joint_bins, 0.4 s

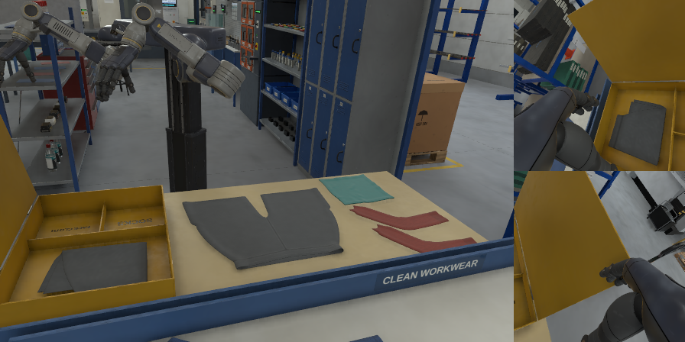R joints -48 95 58 100 -72 -97 -46, 511 -185 526, 0 0 -100, 100 0 0, 96, tips 15 -12 123, 21 106 124, 4 106 125, -13 107 122, -28 104 102. L joints 60 95 -49 111 80 -102 47, 440 239 540, 0 0 -100, -100 0 0, 96, tips 15 12 123, 21 -106 124, 4 -106 125, -13 -107 122, -28 -104 102. Torso joints 750. Base. Camera 1177 1177 809, -78 -47 -41, -53 85 4

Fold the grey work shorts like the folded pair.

126 128 127 130 127 127 128 255 128 128 128 128 128 128 128 128 128 128 128 128 128 128 128 130 128 129 129 129 128 128 255 128 128 128 128 128 128 128 128 128 128 128 128 128 128 128 128 124 131 136
